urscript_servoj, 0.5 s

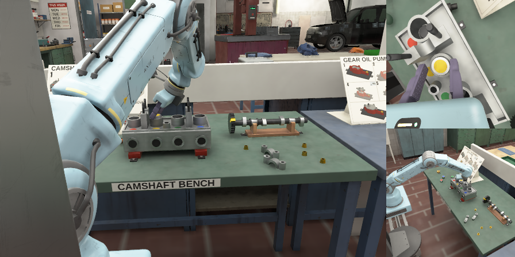R joints 27 54 18 70 5 68 62, 706 -96 130, 20 53 -82, 94 -35 0, 42. Torso joints 503. Base. Camera -208 -170 395, 94 -4 -34, -5 -100 -2
servoj([0.4737, 0.9371, 0.3105, 1.2201, 0.0948, 1.1817, 1.0836])
rq_move(105)
set_torso([0.503])
set_base([0.000, 0.000, 0.0000])

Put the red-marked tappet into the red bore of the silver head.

servoj([0.4591, 0.8540, 0.2979, 1.1975, 0.0662, 1.2868, 1.1047])
rq_move(91)
